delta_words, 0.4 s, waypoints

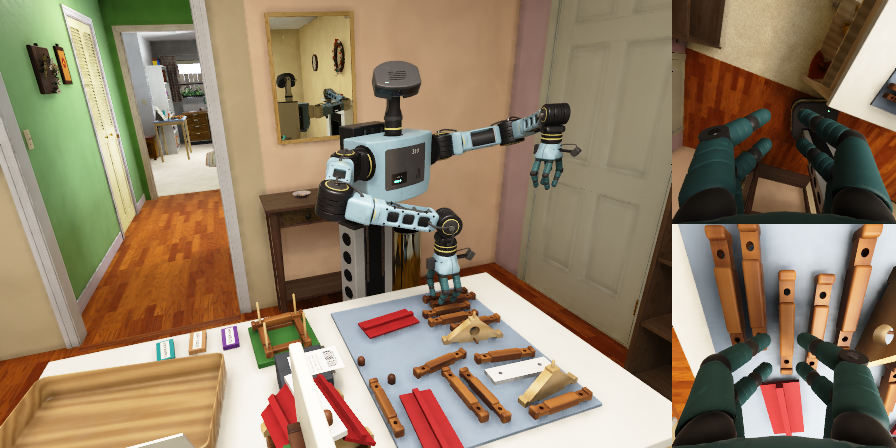R 274 603 976, 0 100 0, 28 0 -96, 27, tips 19 -21 131, 19 21 131, -19 21 131, -19 -21 131. L 675 372 1263, 0 100 0, -80 0 -60, 27, tips 19 22 131, 19 -22 131, -19 -22 131, -19 22 131. Base. Camera 674, -2 36 93, 100 5 0

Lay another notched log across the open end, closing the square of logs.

R right 14 down 41 near 1 tipaway 0 close 1t500500500i500500500m500500500r500501500 L right 0 close 1t500500500i500500500m500500500r500500500 B500500500
